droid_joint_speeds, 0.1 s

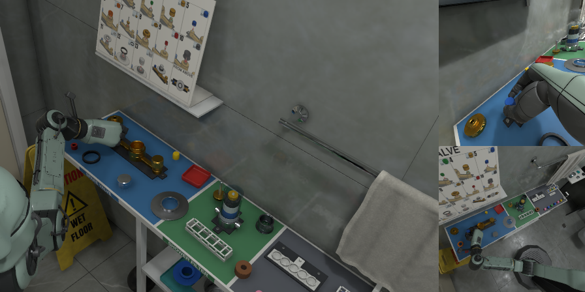R joints -55 38 71 -53 -80 125, 659 502 67, 64 42 -65, 55 -84 0, 10, tips 19 35 148, 21 74 150, 8 54 76, -14 51 68. Torso joints 493. Camera 7 -450 988, 61 47 -64, 68 -72 12

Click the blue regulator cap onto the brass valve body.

[0.01, 0.02, -0.14, -0.01, 0.07, 0.09, 1.00, 0.000, 0.000, 0.000, 0.000, 0.000, 0.000, 0.000, 0.000, 0.000, 0.000, 0.000, 0.000, 0.000]
